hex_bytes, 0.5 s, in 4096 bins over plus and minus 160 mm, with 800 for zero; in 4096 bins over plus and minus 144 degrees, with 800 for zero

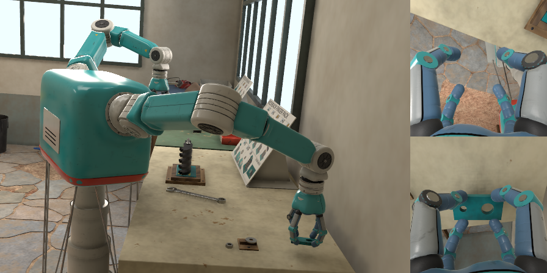R 291 499 1068, 1 100 1, 61 0 -79, 45, tips 0 -28 122, 30 0 123, 0 30 122, -30 0 122. L -166 339 1821, -1 100 -1, 92 1 -38, 64, tips 0 39 123, 38 0 123, 0 -39 123, -39 0 123. Base. Camera 549, 2 23 97, 100 -8 0

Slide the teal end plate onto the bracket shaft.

89429C5F37FA8018C3C2F8008008008008008008008008008008008008008008008008008007E0800800800800800800800800800800800800800800800
